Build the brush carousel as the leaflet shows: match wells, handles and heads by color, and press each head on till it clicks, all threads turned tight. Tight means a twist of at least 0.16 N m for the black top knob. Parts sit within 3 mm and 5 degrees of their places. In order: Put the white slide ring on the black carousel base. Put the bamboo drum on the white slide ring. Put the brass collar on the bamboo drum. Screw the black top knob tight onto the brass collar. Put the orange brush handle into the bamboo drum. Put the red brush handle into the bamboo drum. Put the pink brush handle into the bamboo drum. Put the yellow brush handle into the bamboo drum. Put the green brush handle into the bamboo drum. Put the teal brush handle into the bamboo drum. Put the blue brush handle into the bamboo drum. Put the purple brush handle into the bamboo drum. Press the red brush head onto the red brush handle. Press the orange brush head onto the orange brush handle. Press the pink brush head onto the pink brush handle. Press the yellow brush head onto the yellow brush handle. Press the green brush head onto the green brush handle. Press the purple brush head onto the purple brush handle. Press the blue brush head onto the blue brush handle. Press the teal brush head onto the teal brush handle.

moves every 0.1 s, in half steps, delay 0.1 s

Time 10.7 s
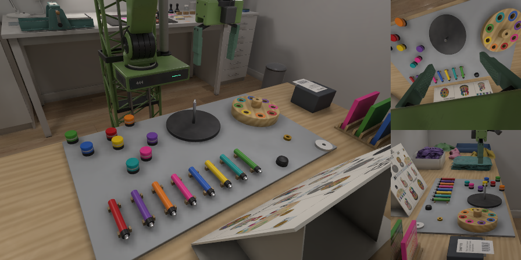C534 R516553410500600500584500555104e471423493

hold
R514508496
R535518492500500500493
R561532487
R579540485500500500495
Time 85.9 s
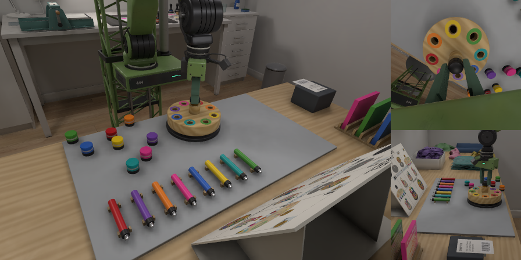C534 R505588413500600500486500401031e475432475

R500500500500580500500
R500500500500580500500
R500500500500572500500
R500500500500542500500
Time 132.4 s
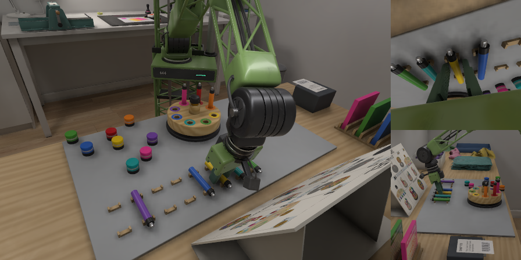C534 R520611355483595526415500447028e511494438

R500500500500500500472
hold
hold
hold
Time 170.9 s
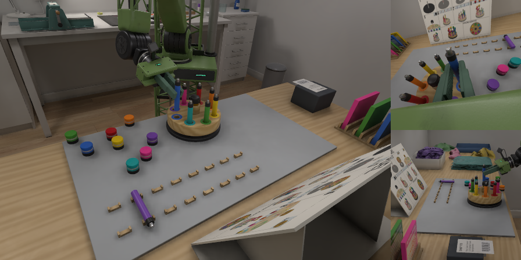C534 R495577399563534430426500433014e462446479

R500512502
R500506500500500498500
R500502500
hold
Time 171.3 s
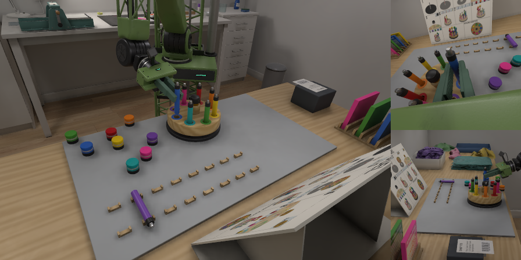C534 R495580400565531430427500432014e461449475

hold
hold
R500510500
R500520500
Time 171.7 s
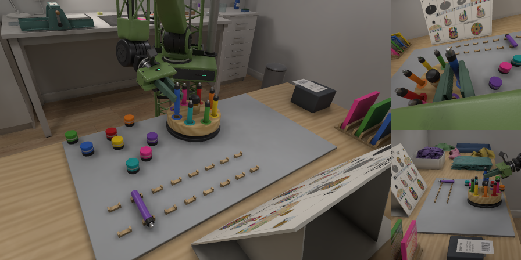C534 R495580400565531430427500432014e461449475

R500522498
R500520500
R500524500
R500528500
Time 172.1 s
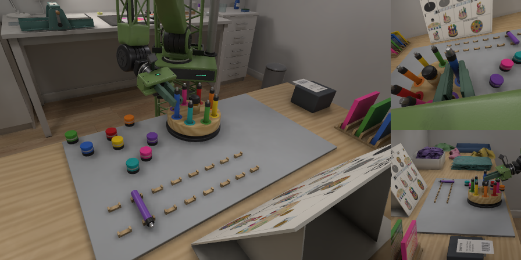C534 R495584400565531430427500432014e460453471

R500524500
R500518500
R500510502
hold
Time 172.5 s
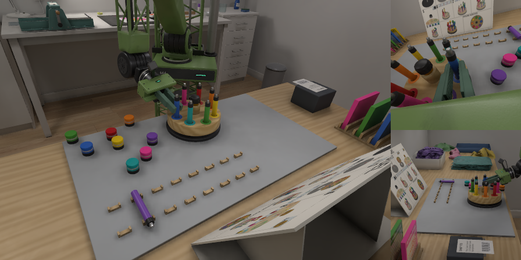C534 R495590400565531430427500432014e459457467

R500500500
hold
R500500500500500502511
hold
hold
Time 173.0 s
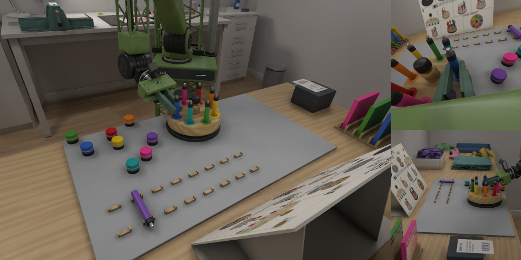C534 R495590400565531430427500432014e459457467

hold
hold
hold
R495480507
R487458513
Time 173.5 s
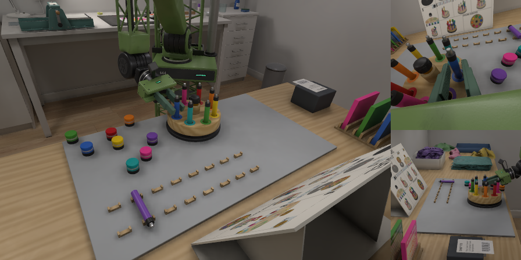C534 R495590400564531430427500432025e459457467

R482444520
R482444516
R484440500507500505500
R487446477515500510500
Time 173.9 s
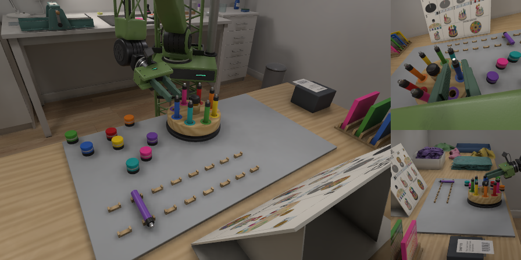C534 R492579404564531430427500432025e458448478

R493470457522502516500
R493496440526504519503
R494506432529504523503
R493508434529504523500
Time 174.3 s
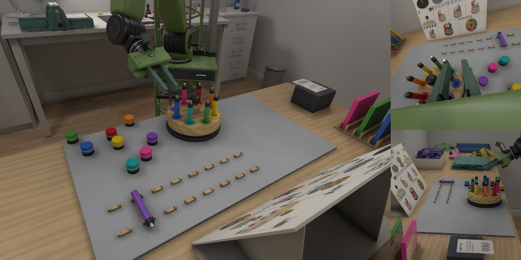C534 R490572395559548436426502433026e463439488

R493508438527504521500
R493508442524504519500
R492506449522504520500
R495506454520502518500
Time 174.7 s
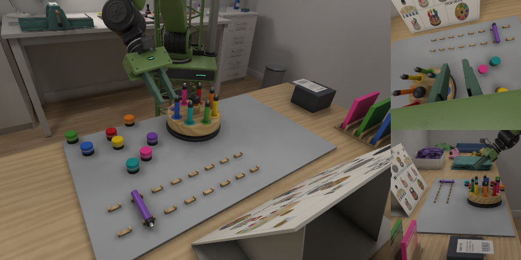C534 R488574381549569447424504435028e468440486

R495506458518502514500
R494506460518504514500
R496504460518504514500
R495502458518502514500
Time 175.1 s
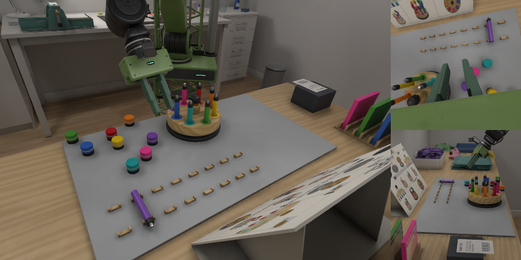C534 R487575371539582457422504437028e471443481

R493506457520502516503
R493506455522504518500
R494504450522504518500
R492504445524504519500
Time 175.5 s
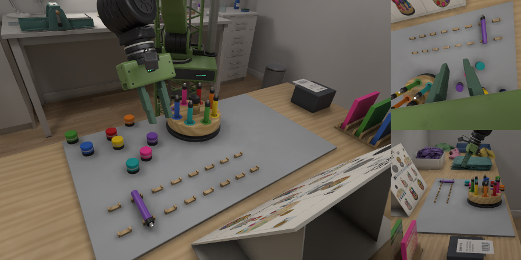C534 R486576363529590468421504439031e475449473

R491506441527502521500
R491504437529502523500
R489504437529504523500
R489504439529504523500
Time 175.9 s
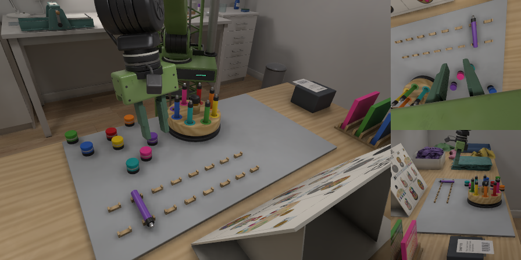C534 R484576348512599490419504442031e479463459

R491502439529504523503
R492508443525504521500
R494514450522502518500
R495520458522502516500
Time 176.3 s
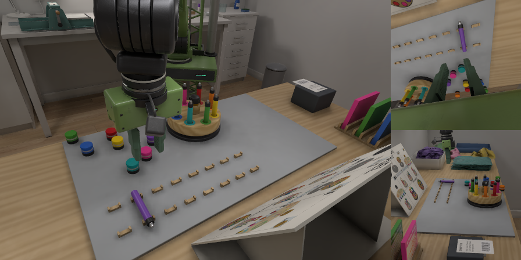C534 R481577335495599510416502446034e483485440

R496554462518502514500
R497584470515500510500
R498592482511500507500
R497586492
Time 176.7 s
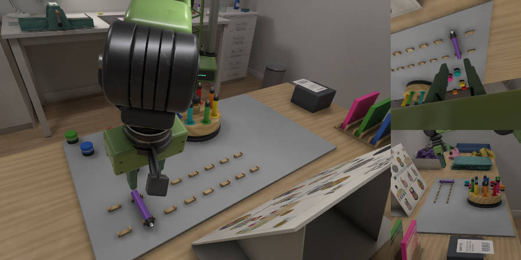C534 R480587327485596524415500447034e487511426

R496556502
R498536504500500500500
R500518504
R500506502
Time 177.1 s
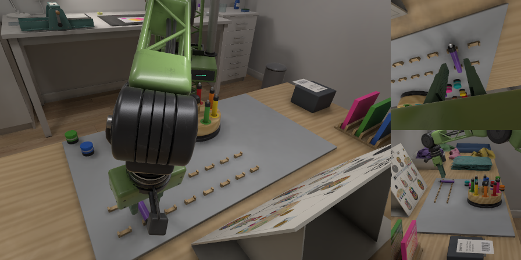C534 R479602326484595526415500447034e487519423

hold
R500502500
hold
hold
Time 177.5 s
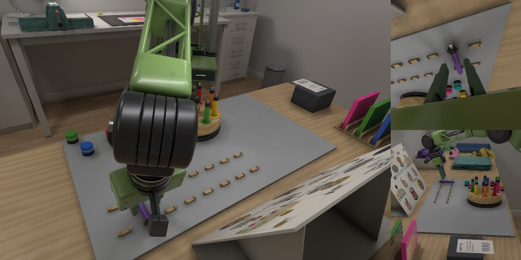C534 R479602326484595526415500447034e487518423

hold
R496516504500500500497
R493534511500500500494
R491538511
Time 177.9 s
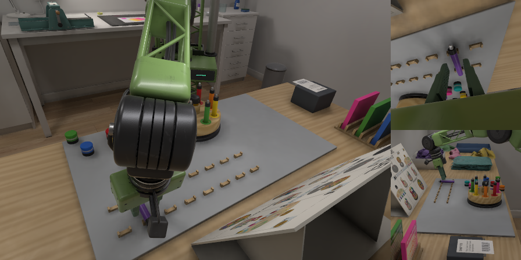C534 R479605327484595526415500447029e487518423

R493532509
R496520504
hold
hold
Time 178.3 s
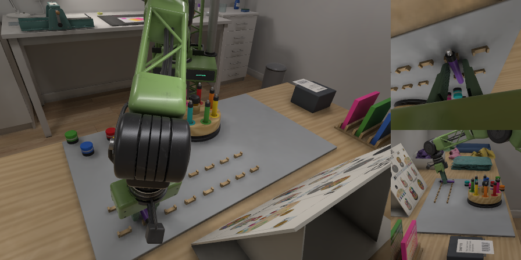C534 R478611329484595526415500447028e486518423

R500498500500500500472
R500500500
hold
hold
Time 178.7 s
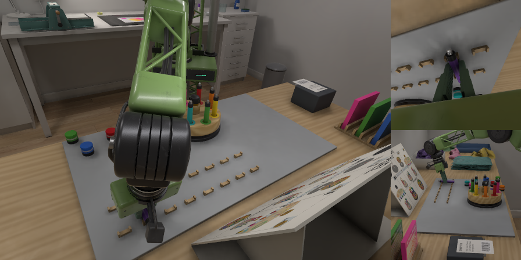C534 R478611329484595526415500447015e486518423

hold
hold
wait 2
R500478500
R498458504498498498500
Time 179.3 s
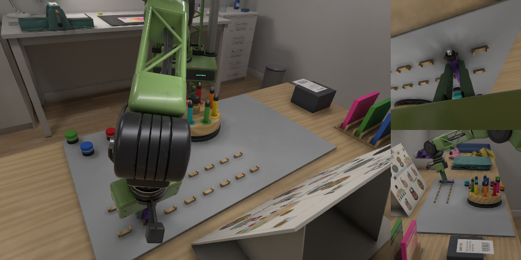C534 R478610329484595526415500447014e486518423

R497456523491498493500
R494466539484498486500
R494468551480496482500
R496472555476496481500
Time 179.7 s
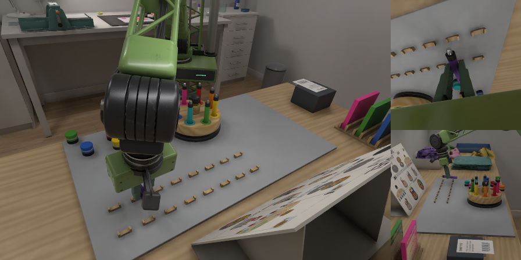C534 R477602335490598518416502445014e483503430

R497472559475496479500
R495470563475496477500
R497470563473496477500
R499468564473496477500
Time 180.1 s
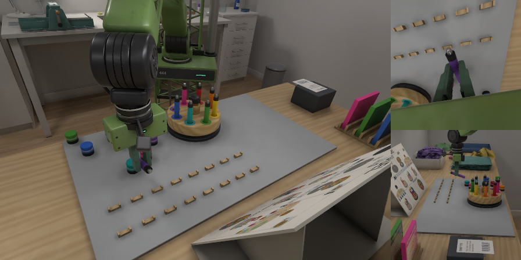C534 R476596348506600498419504442014e477477446

R501466564473494475500
R505468564473494475500
R505468562475496477500
R507470558477496478500
